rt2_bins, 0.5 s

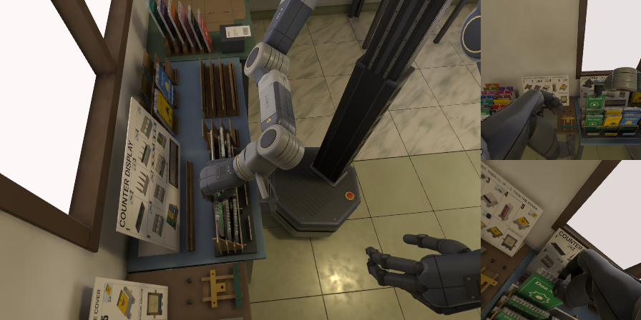R 635 -14 1097, 9 -7 -99, 76 -64 12, 0, tips 15 37 124, 16 56 126, 7 45 62, -10 43 56, -21 40 54. L 531 309 1286, -13 -55 -83, -93 34 -9, 57, tips 15 -11 124, 24 -82 125, 6 -83 125, -10 -40 66, -22 -39 60. Base. Camera 768 221 1750, -33 -36 -87, -72 69 -1

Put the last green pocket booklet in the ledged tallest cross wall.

0 130 127 80 128 128 128 255 128 128 128 128 128 128 128 128 128 128 128 128 128 128 128 128 128 128 128 128 128 105 128 128 128 128 128 128 128 128 128 128 128 128 128 128 128 128 128 128
